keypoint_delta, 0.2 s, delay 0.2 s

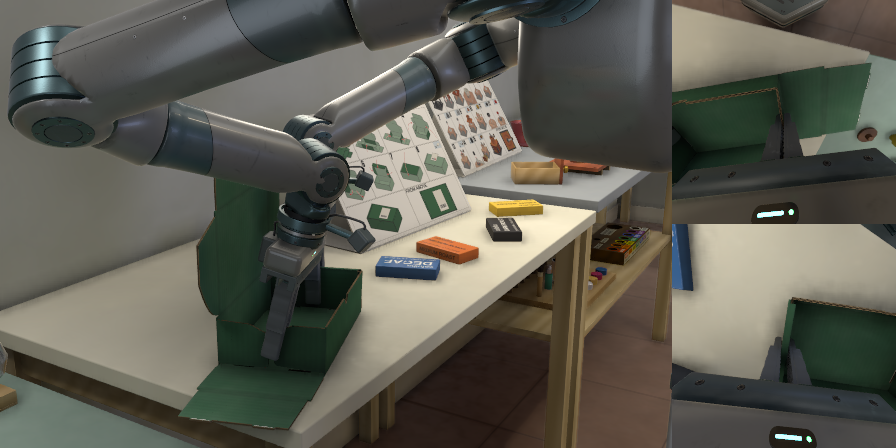R -42 472 1248, 0 100 5, -24 5 -97, 11. L -94 464 1021, -25 97 6, -25 0 -97, 2. Base. Camera 1278, 0 27 96, 100 2 0

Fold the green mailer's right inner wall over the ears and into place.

R499501503499502488502500497 L498470499493500468510500533 B500500500
